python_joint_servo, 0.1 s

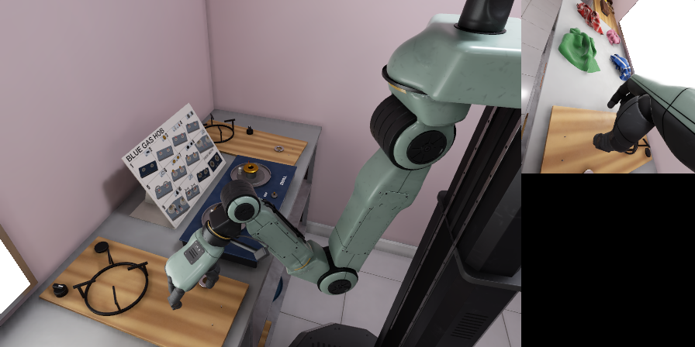R joints -18 7 138 12 -108 -29, 475 178 179, 14 -13 -98, 63 78 -1, 41, tips 20 15 149, 20 98 150, 8 53 90, -14 48 80. Torso joints 641. Base. Camera 241 586 865, 16 -78 -61, -98 -21 1
arm.servo_j([-0.319, 0.116, 2.402, 0.206, -1.879, -0.506])
arm.gripper.move(0.041)
arm.move_thumb(0.020, 0.015, 0.149)
arm.move_index(0.020, 0.098, 0.150)
arm.move_middle(0.008, 0.053, 0.090)
arm.move_ring(-0.014, 0.048, 0.080)
torso.move(0.641)
base.move(0.000, 0.000, 0.000)

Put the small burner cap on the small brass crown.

arm.servo_j([-0.319, 0.114, 2.406, 0.207, -1.879, -0.505])
arm.move_middle(0.008, 0.053, 0.089)
base.move(0.016, 0.000, 0.049)
